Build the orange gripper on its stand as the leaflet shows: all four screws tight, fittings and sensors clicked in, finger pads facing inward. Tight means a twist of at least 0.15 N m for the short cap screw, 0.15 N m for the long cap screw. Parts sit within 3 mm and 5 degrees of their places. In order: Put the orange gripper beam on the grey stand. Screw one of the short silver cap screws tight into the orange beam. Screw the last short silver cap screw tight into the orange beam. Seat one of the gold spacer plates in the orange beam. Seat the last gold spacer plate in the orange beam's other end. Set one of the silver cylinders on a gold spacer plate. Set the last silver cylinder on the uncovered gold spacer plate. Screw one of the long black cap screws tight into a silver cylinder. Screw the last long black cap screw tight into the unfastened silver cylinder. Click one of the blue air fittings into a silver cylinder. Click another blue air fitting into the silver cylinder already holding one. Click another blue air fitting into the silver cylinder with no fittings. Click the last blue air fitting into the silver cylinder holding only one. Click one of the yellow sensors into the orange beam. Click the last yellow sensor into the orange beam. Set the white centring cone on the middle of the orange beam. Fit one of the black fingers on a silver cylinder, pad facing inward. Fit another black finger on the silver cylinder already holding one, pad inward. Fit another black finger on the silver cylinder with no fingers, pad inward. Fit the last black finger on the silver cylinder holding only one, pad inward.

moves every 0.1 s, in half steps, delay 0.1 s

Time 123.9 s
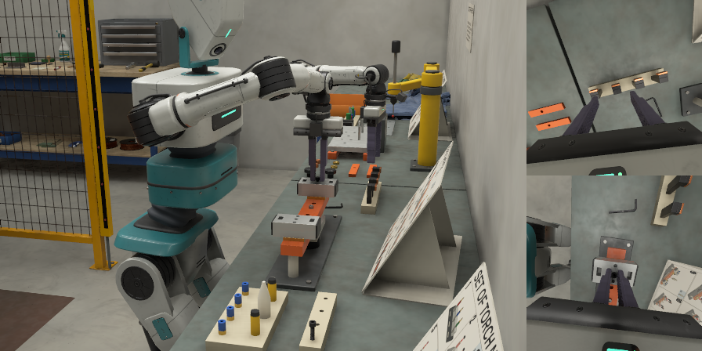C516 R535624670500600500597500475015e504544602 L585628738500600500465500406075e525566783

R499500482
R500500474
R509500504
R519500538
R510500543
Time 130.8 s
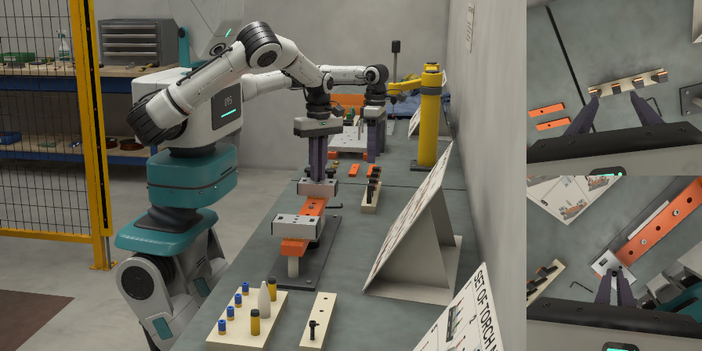C516 R535624670500600500408500461012e496526613 L585628738500600500465500406075e525566783

R500498500500500500500
hold
R500498500500500500519
hold
hold
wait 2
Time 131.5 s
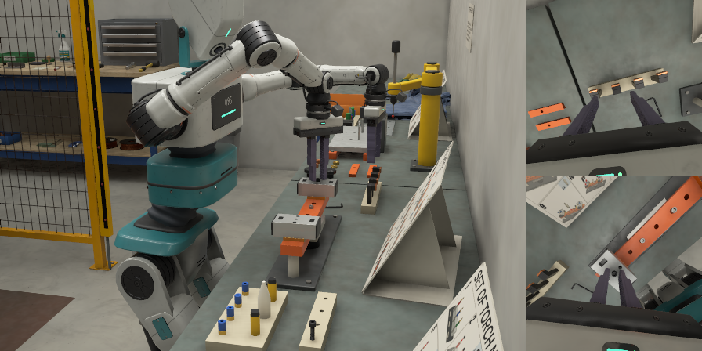C516 R535623670500600499407500462030e496526613 L585628738500600500465500406075e525566783

hold
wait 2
R499480497
R500462489500498500500
R504462460500494500500
R507472427500492500500
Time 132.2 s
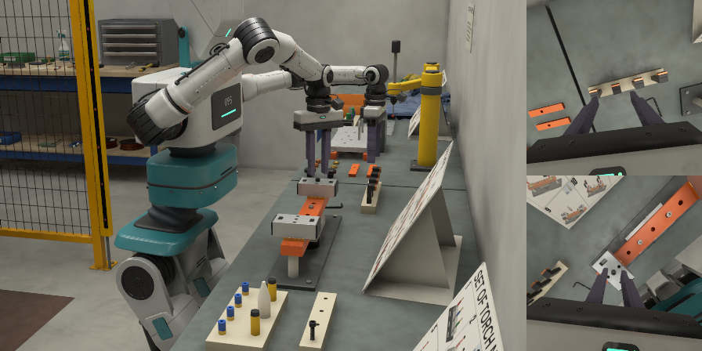C516 R535618668500600499408500461030e495524612 L585628738500600500465500406075e525566783

R509488406502492501500
R508502397500490500500
R509510395500488500500
R509512395499488502500
R507514395499488502500
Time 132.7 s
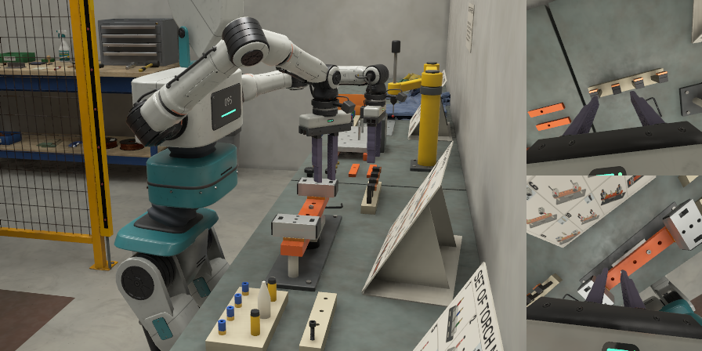C516 R537617641500600501412501452030e489523591 L585628738500600500465500406075e525566783

R505514394498488499500
R503514395498488499500
R501514394498486499500
R499514393497486501500
R498512395499486502500
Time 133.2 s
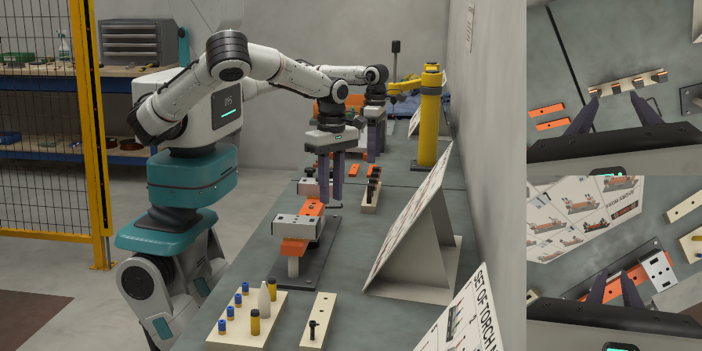C516 R538621611500600500419500441030e481528571 L585628738500600500465500406075e525566783

R496514396500488500500e462540436
R492514395498488499500e458542439
R490514394498486499500e459546444
R489514396500486500500e460542451
R487514397500486500500
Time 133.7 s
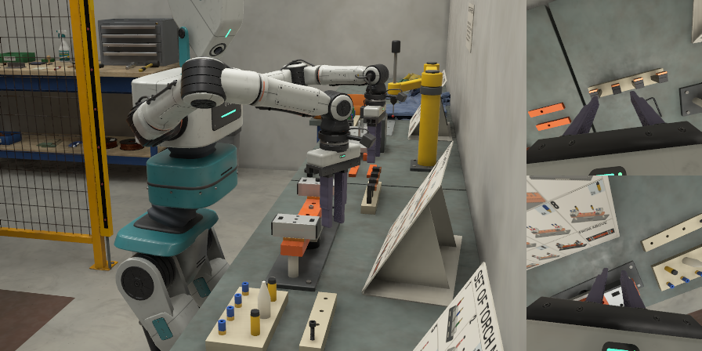C516 R536625581500600500428501431030e470539554 L585628738500600500465500406075e525566783

R485514396498486499500
R482514397497488501500e461538469
R480514396497488501500
R478514398500488500500
R475512399500488500500
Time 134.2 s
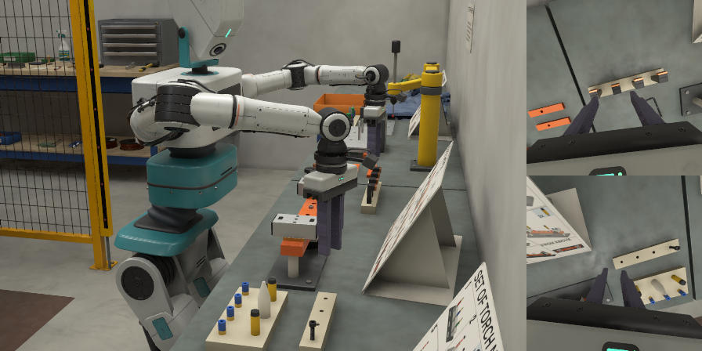C516 R531629552500600500437500422030e459549544 L585628738500600500465500406075e525566783

R473514398498488499500
R473516398498488499500
R473518400497488501500
R474520402497488501500
R476530408500490500500
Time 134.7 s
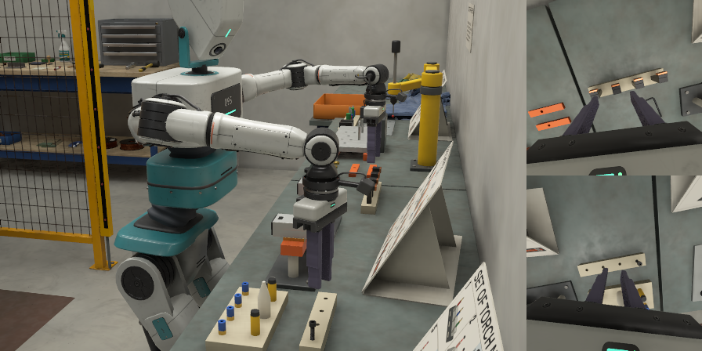C516 R524633524500600500446500416030e451555540 L585628738500600500465500406075e525566783

R478540417500490500500e504520500
R487544449e504514502
R495540481
R500528496498498499500
R502516501
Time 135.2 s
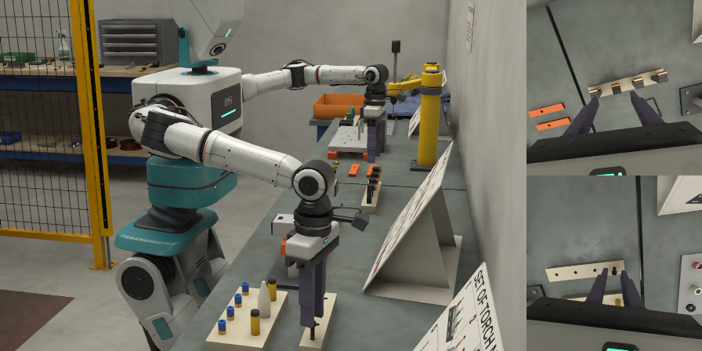C516 R519644509499600501451500413030e453561540 L585628738500600500465500406075e525566783

R502508501
hold
R500500500
hold
R500500500
hold
R500500500500500500470
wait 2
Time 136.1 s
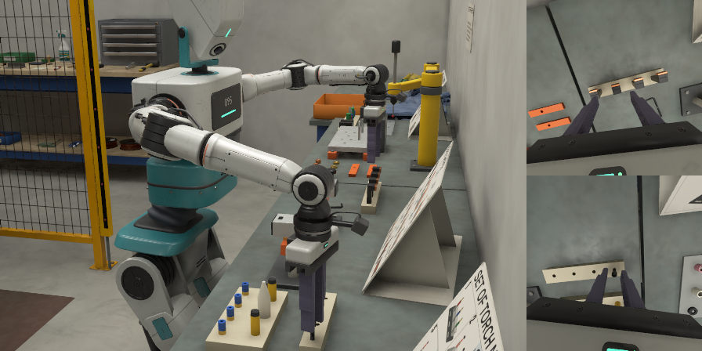C516 R520645509500600500452500412030e453562540 L585628738500600500465500406075e525566783

hold
hold
hold
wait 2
R500480500
R501458503500498500500
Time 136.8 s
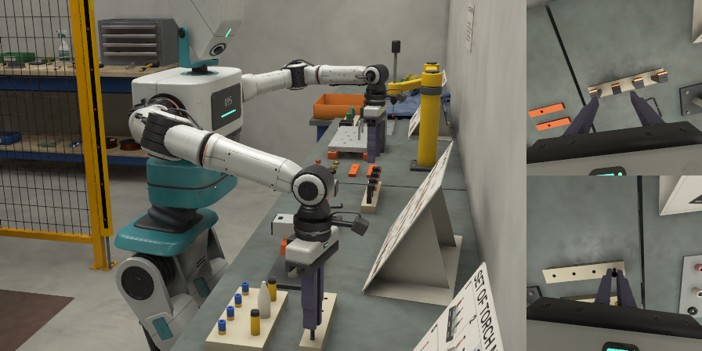C516 R519645509500600500452500412012e453562540 L585628738500600500465500406075e525566783

R499436517500488500500
R498426536500472500500
R497434564500458500500
R494450586501450503500
R494458597501444503500e480480500
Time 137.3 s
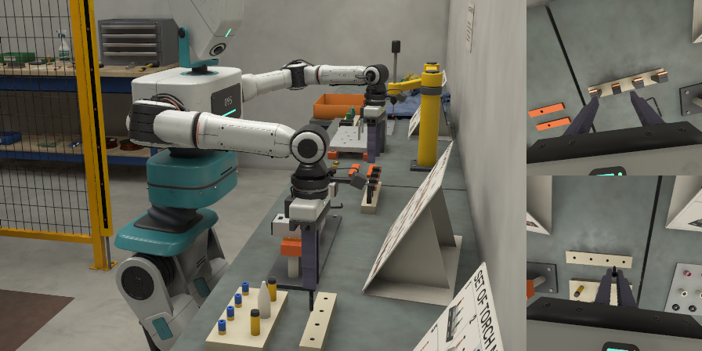C516 R519628520501600499475499403012e447556539 L585628738500600500465500406075e525566783

R495462600502440501500e484480502
R496464602502436501500
R496464602502434501500
R494464602501436503500
R496464602501436503500
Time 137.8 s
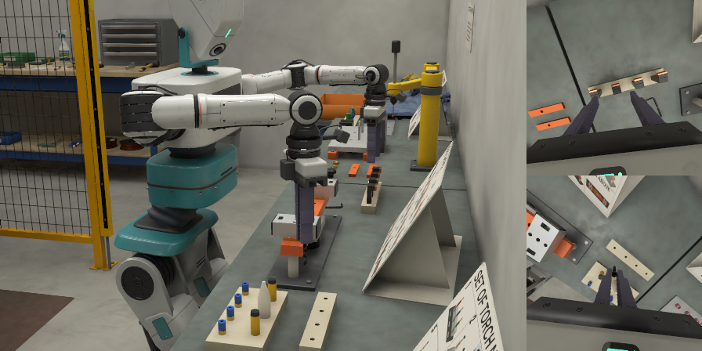C516 R518617548501600499534499406012e443551539 L585628738500600500465500406075e525566783

R496464602504434502500e520474510
R495464600504436502500
R497464601502438501500
R496466602502440501500
R496472602502444501500
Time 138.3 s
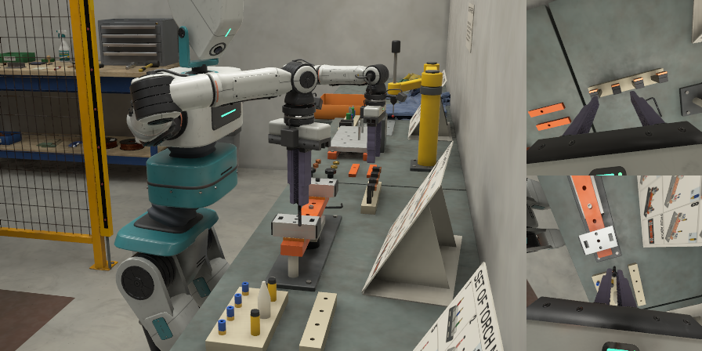C516 R517607576500600499582499443012e448545542 L585628738500600500465500406075e525566783

R495482595502450501500e539472525
R496504566502464501500
R499522534502480501500
R501524513502490501500
R500516504
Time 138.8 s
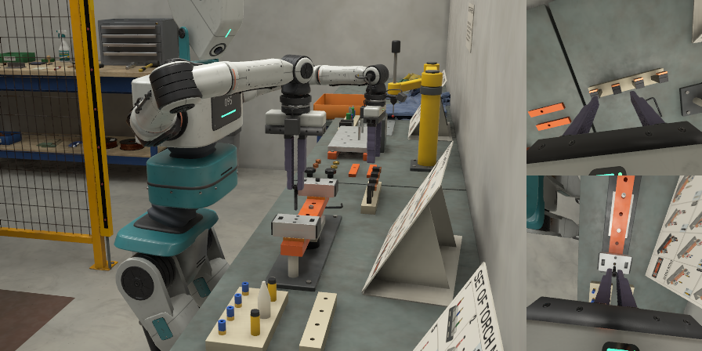C516 R516606594500600500597500475012e457540547 L585628738500600500465500406075e525566783

R500508500
R500504500
R500502500
hold
hold
R500506500
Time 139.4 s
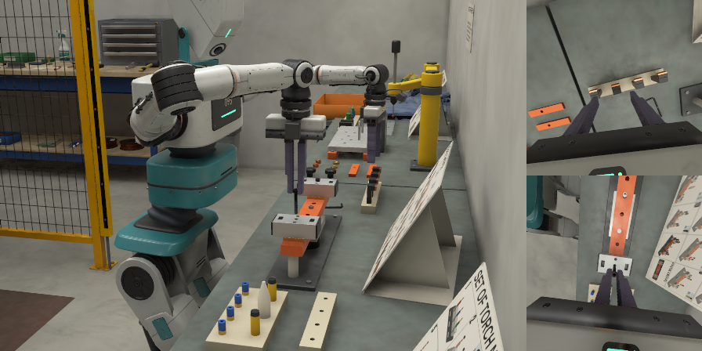C516 R516608594500600500597500476012e458541547 L585628738500600500465500406075e525566783

R500512500
R500514500
R501512498
R501512498
R500512500
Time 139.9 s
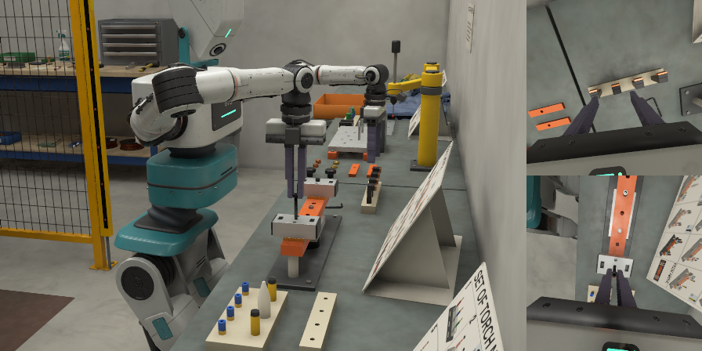C516 R516611594500600500597500476012e458542547 L585628738500600500465500406075e525566783

hold
R500502500
hold
hold
R500518500
R500536500
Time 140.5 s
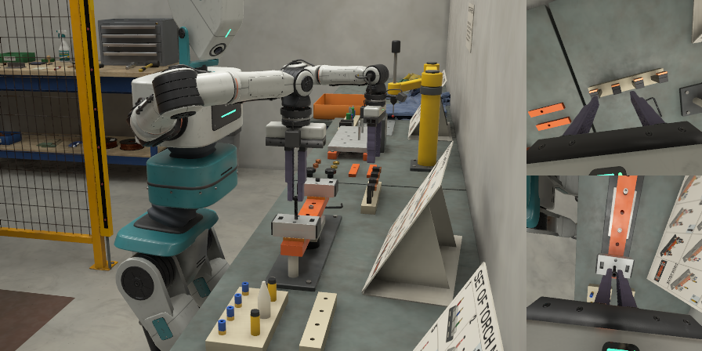C516 R516613594500600500597500476012e458543546 L585628738500600500465500406075e525566783

R500544500
R500540500
R500528500e501504498
R500514500
R498506499
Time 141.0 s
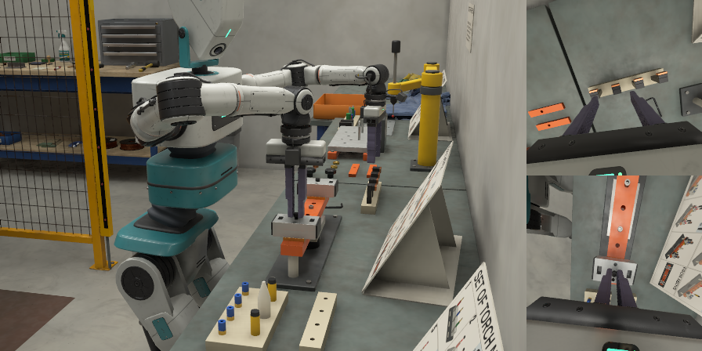C516 R516623594500600500597500476012e459546545 L585628738500600500465500406075e525566783

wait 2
R499504502500500500510
R500504500500500500503
R500506485
R502508475
R511508500
R519502538
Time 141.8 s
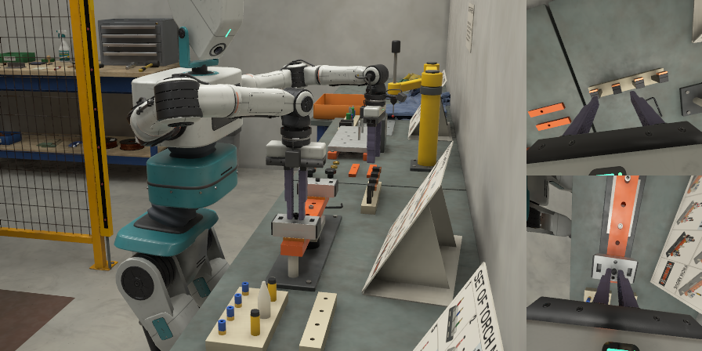C516 R516624592500600500597500476016e458547545 L585628739500600500465500406075e525566783

R511498541
R495498522
R483498484
R480500455
R489500454
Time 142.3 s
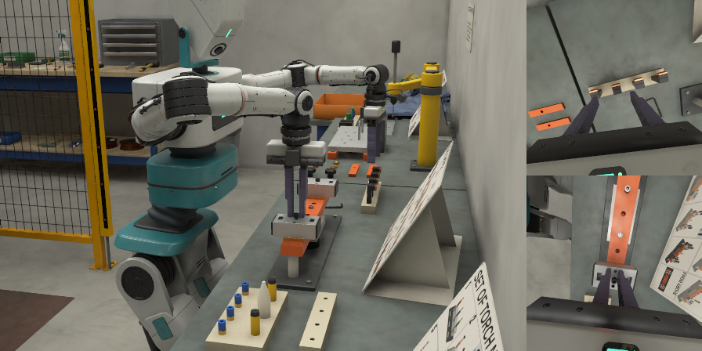C516 R517624597501600500597499476016e461547546 L586628739500600500465500406075e525566783

R505500478e499494502
R516500518
R520498545
R511498546
R495498522
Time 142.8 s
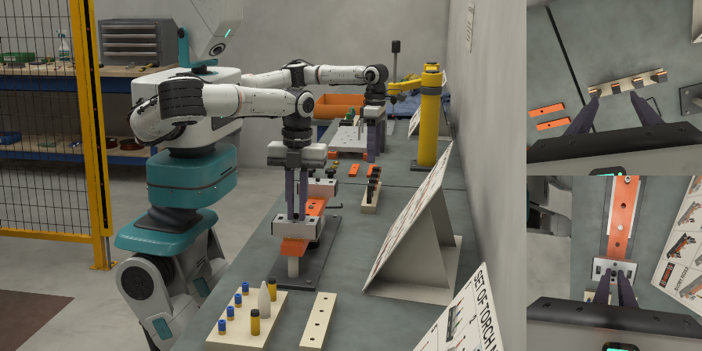C516 R517624595499600500597501476016e462546547 L585628738501600500465500406075e525566783

R483498484
R481500457
R488502471
R503500503
R506500516
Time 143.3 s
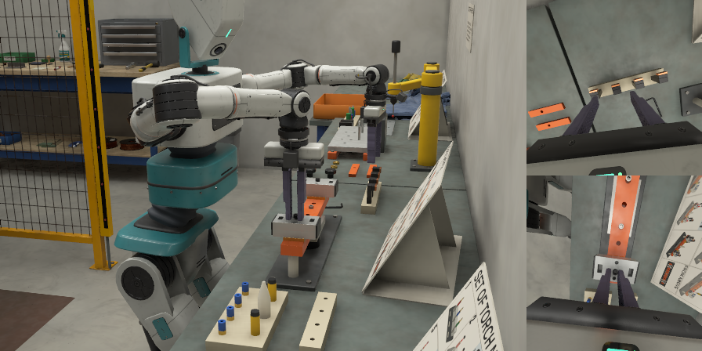C516 R515624593501600500597499476016e458547544 L585628738500600500465500406075e525566783

hold
hold
hold
hold
R501500483
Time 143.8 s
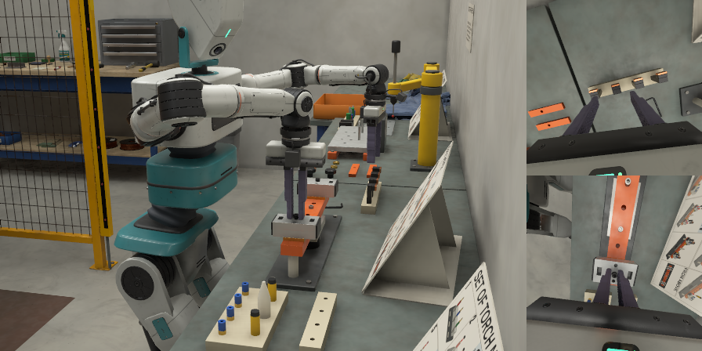C516 R516624595500600500597500476015e460547546 L585628738500600500465500406075e525566783

R501500472
R510500502
R519500538e536482522
R510500543
R495500522
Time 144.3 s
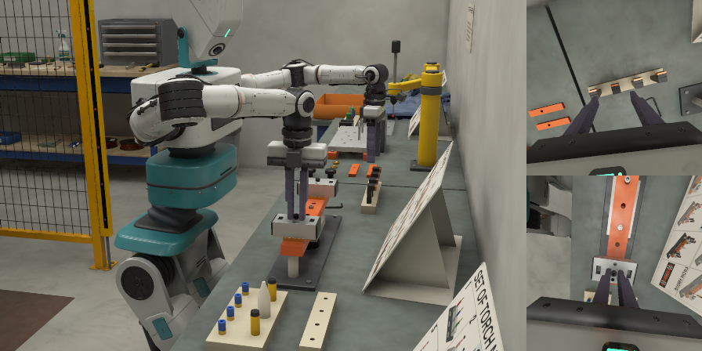C516 R517624595499600500597501476016e462546547 L585628738501600500465500406075e525566783

R483500484
R480500455
R488500456
R505500478
R518500518
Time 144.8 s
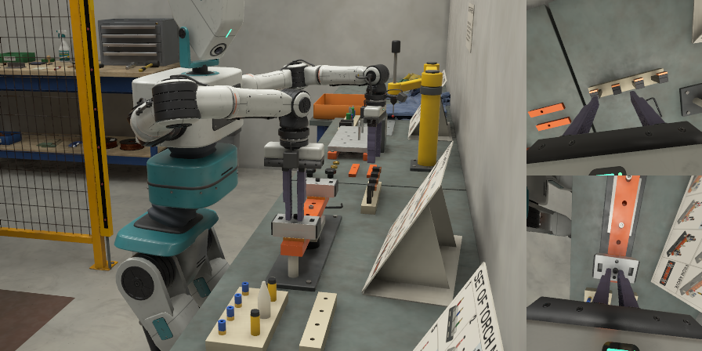C516 R515624591501600500597499476015e457547544 L585628738500600500465500406075e525566783

R521500548
R511500546
R495498522
R481498483
R480500455e455506479
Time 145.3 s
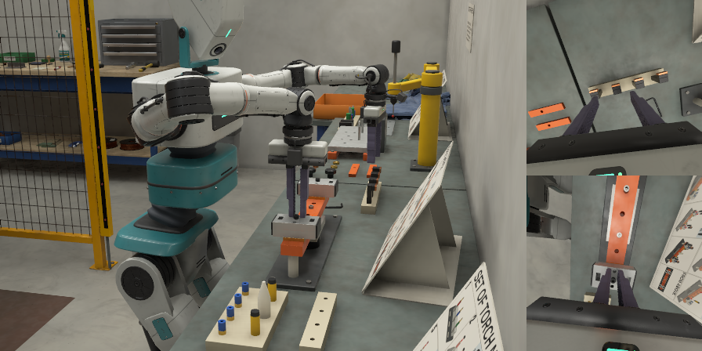C516 R517624598500600500597500476015e463546547 L585628739500600500465500406075e525566783

R489502454
R505500478
R517500516
R519500547
R511500546
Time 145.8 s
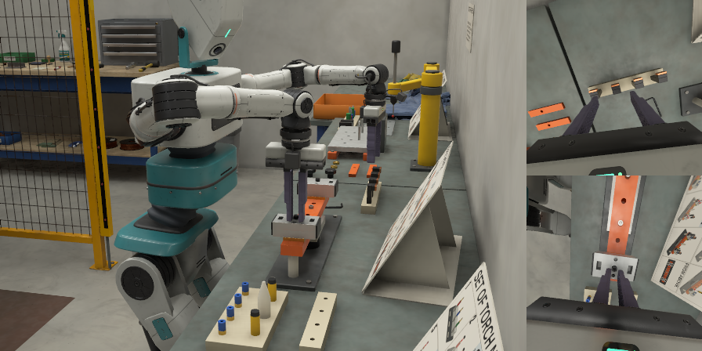C516 R516624592500600500597500476016e459547545 L585628738501600500465500406075e525566783

R495500522
R483498484
R480498455
R489500454
R505502478
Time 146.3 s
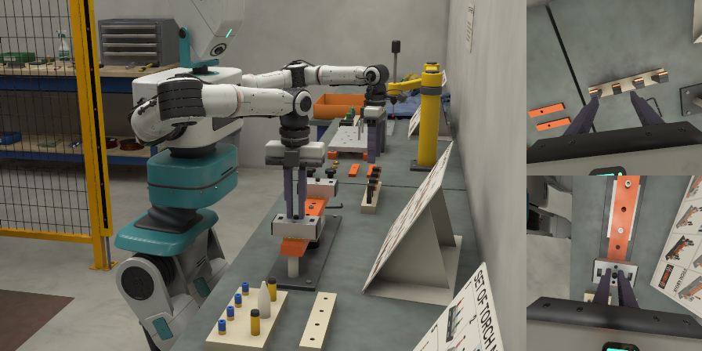C516 R516624594501600500597499476016e458547545 L586628739500600500465500406075e525566784

R518500518
R520500545e544480525
R510500543
R495498522
R483498484
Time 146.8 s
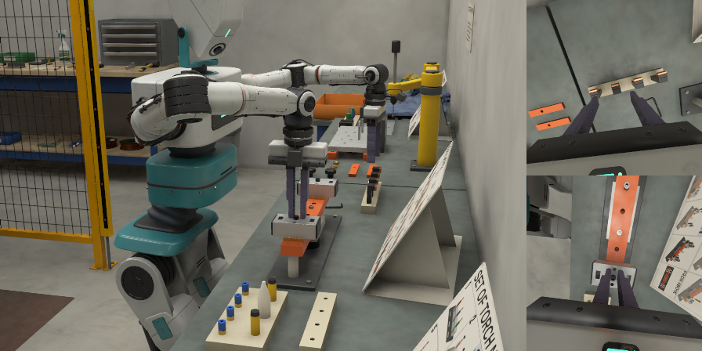C516 R517624597500600500597500476015e463545547 L585628738500600500465500406075e525566783

R480500455
R489502454
R506502476
R517502516
R519500547
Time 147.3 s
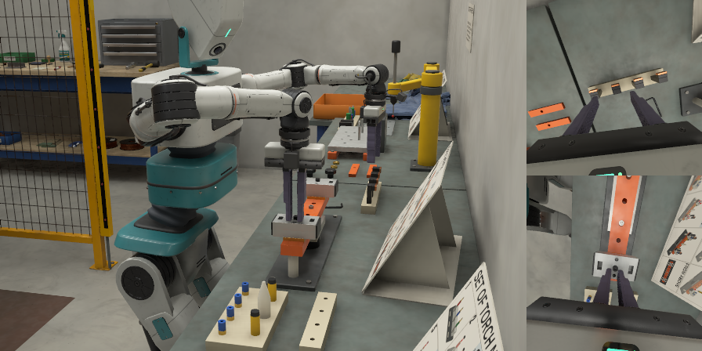C516 R516624591500600500597500476015e458547544 L585628738500600500465500406075e525566783

R511498546
R495500522
R482500482
R479500457e456506480
R489500469
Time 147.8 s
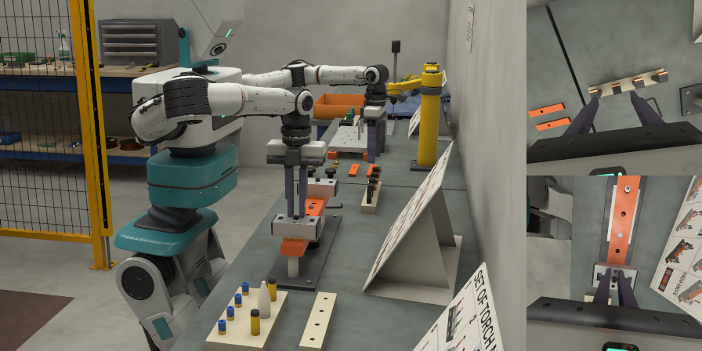C516 R517624597501600500597499476016e461547546 L586628739500600500465500406075e525566784

R504502502
R506502511
hold
hold
hold
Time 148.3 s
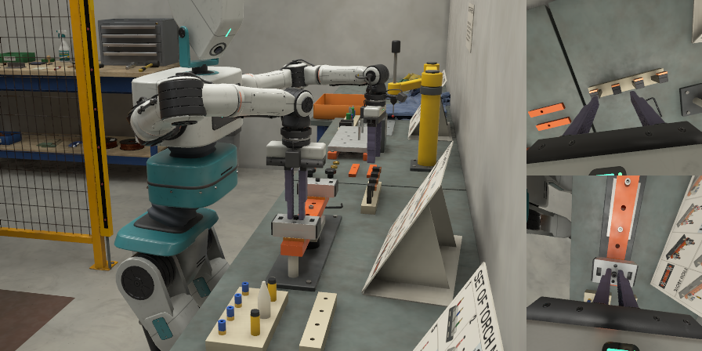C516 R516624595500600500597500476015e460546546 L585628738500600500465500406075e525566783

R500498500500500500485
hold
R500500500
hold
hold
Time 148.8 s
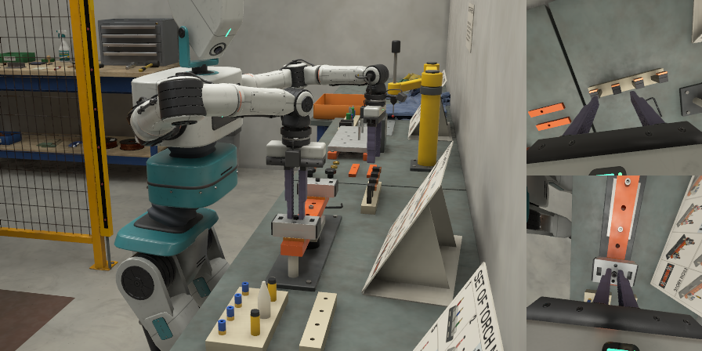C516 R516624595500600500597500476015e460546546 L585628738500600500465500406075e525566783

hold
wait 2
R500500500500546500500
R500500500500594500500
R500498500500608500500e498484506
R500498500500608500500
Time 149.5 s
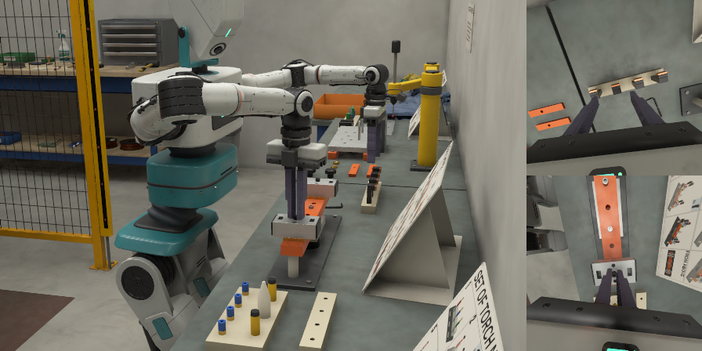C516 R516624595500600500583500444012e460546546 L585628738500600500465500406075e525566783

R500498500500610500500
R500498500500610500500e498482506
R500498500500608500500
R500498500500608500500
R500498500500610500500e499482508
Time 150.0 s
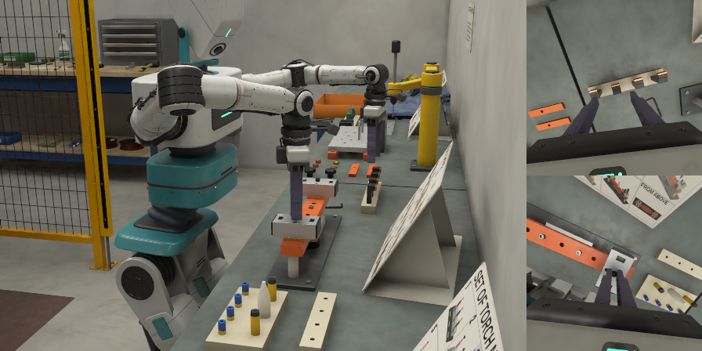C516 R516624594500600500494500400012e460541547 L585628738500600500465500406075e525566783

R500498500498610499500
R499498502498608499500
R499498502500600500500e498480510
R500498500500562500500
R500498500500522500500
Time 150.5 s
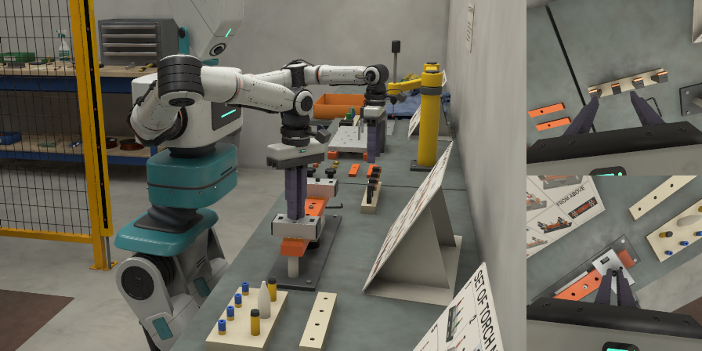C516 R516624595500600500412500453012e459537550 L585628738500600500465500406075e525566783

hold
hold
R500498500500502500518
hold
R500498500500500500500
hold
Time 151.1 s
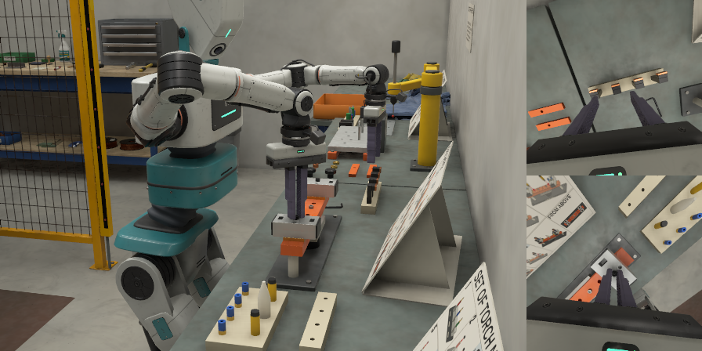C516 R516624595500600500408500462012e459536550 L585628738500600500465500406075e525566783

hold
hold
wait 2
R500480500
R496462494
R477472471500502500500
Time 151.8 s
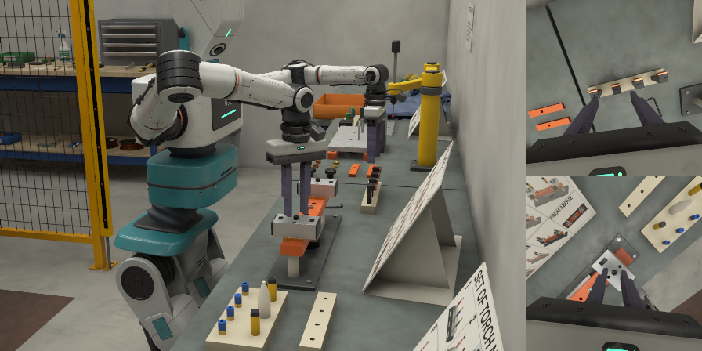C516 R516620594500600500408500462030e459535550 L585628738500600500465500406075e525566783

R457496447500504500500e437532463
R446522432500506500500e426558454
R442542426500506500500e422580454
R442550426499506502500e416582463
R440550425499508502500e417584476
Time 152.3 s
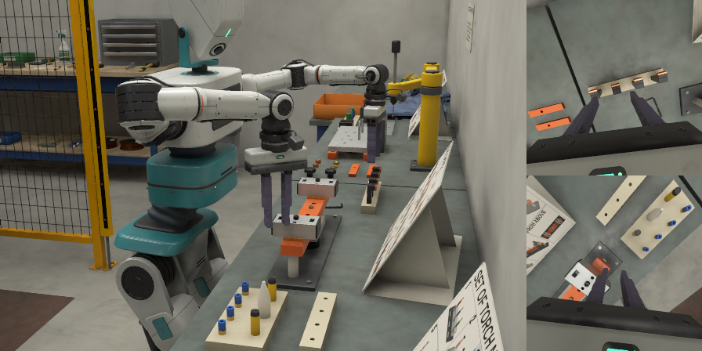C516 R503624578500600500406501466030e441547540 L585628738500600500465500406075e525566783

R440550425499508502500e410576486
R441554428498506499500
R452564439498504499500
R463572454499504502500
R480564474
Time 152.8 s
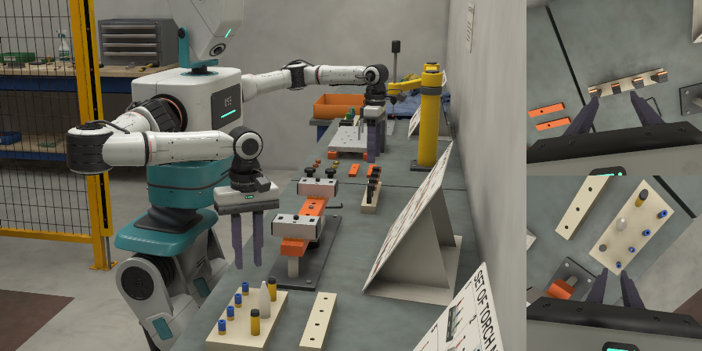C516 R488640559500600501404501472030e417567538 L585628738500600500465500406075e525567783

R495548491
R500530500
R502516501
R500508500
R500504500
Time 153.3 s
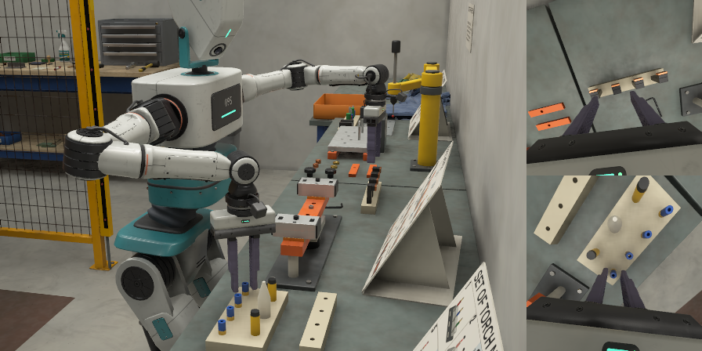C516 R487650557500600500404500472030e415570538 L585628738500600500465500406075e525567783

hold
hold
R502500501500500500470
R504500502
hold
hold
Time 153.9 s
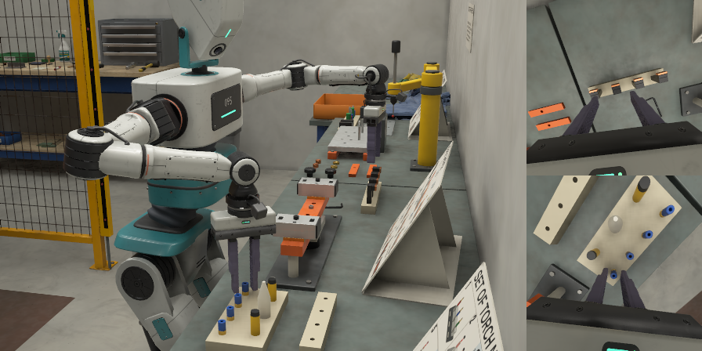C516 R487651557500600500404500472030e416570538 L585628738500600500465500406075e525567783

hold
hold
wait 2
R500480500
R501456503
R502434512
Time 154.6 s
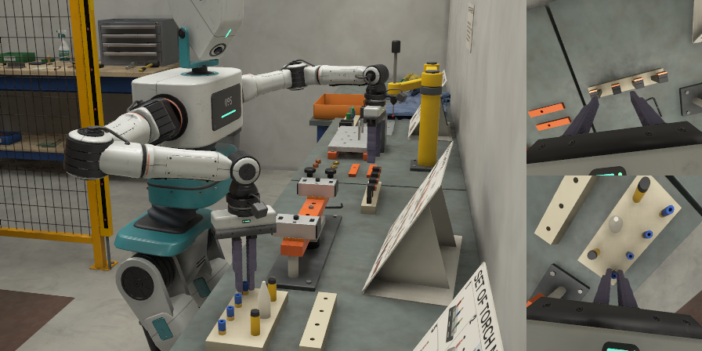C516 R487649557500600500404500472014e415570538 L585628738500600500465500406075e525567783

R503422525
R508426549
R513436573
R515452589
R516468598
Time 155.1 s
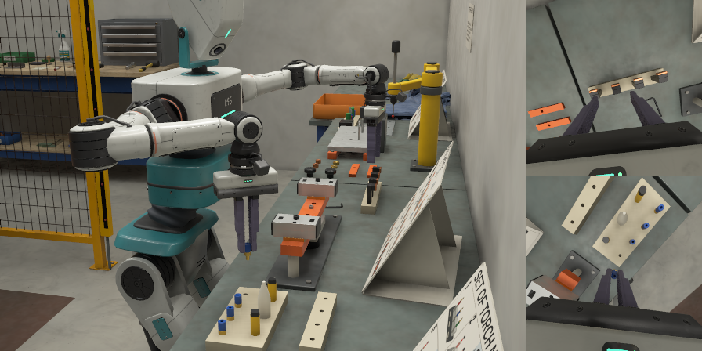C516 R489630568500600500404500472014e420565537 L585628738500600500465500406075e525567783

R519478601
R520482602
R525484601503502499500
R527484600
R530482599
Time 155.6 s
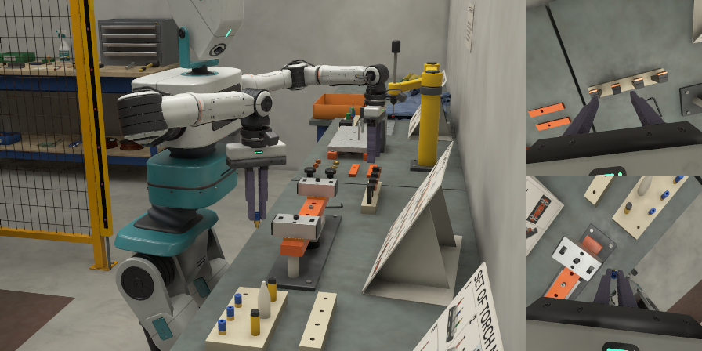C516 R494623595500600499404500473014e445551540 L585628738500600500465500406075e525567783

R534482601
R538484601
R542484598
R545482595
R548482594
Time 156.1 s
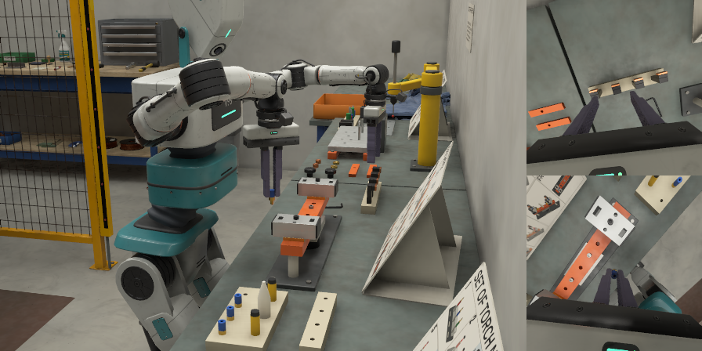C516 R504618623500600499404499473014e473539556 L585628738500600500465500406075e525567783

R549482594
R551482591e558482585
R554482588e550486584
R559484587
R560484586
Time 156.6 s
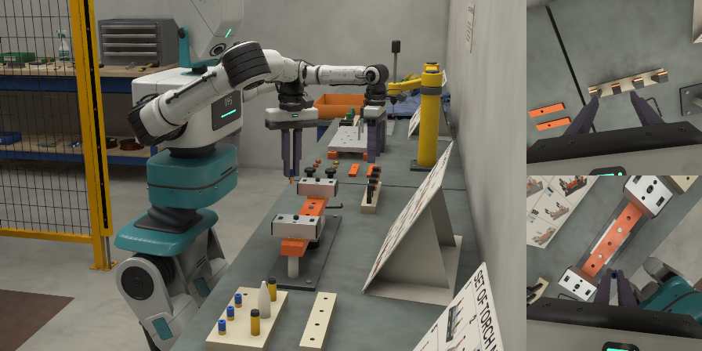C516 R517613648499600499404499473014e491534579 L585628738501600500465500406075e525566783

R560486584
R561494582
R558504574
R541518552
R523526527
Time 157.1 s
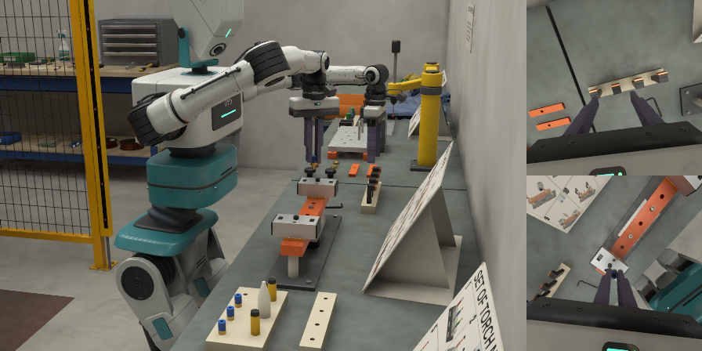C516 R533611671499600499404499473014e501537604 L585628738500600500465500406075e525566783

R512522507
R504514500
R501508498
R500504500
hold
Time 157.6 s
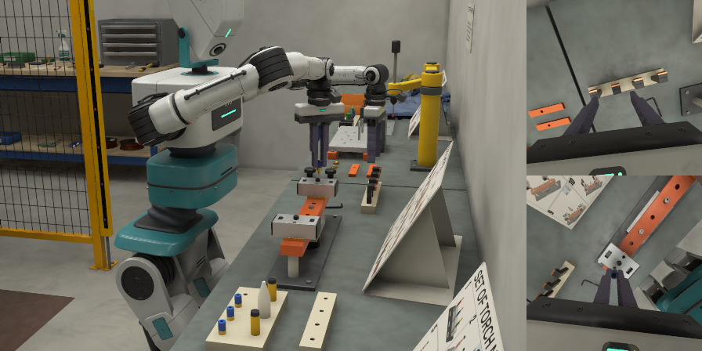C516 R536615675500600500404500473014e503539608 L585628738500600500465500406075e525566783

hold
hold
R500506500
R501512498499500502500
R501514498
R500512500
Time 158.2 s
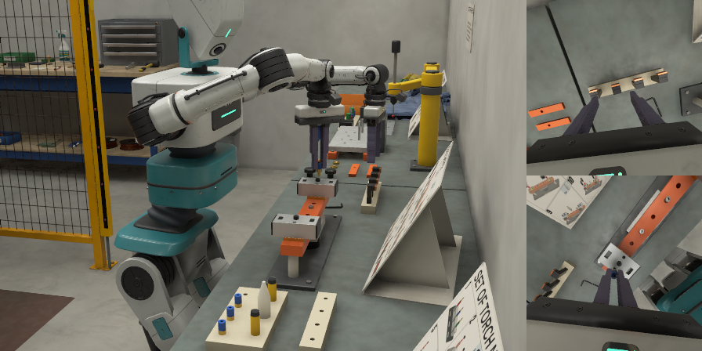C516 R536617675500600500404500473014e503540608 L585628738500600500465500406075e525566783

R500512500
R500512500
R500508500
R500504500
hold
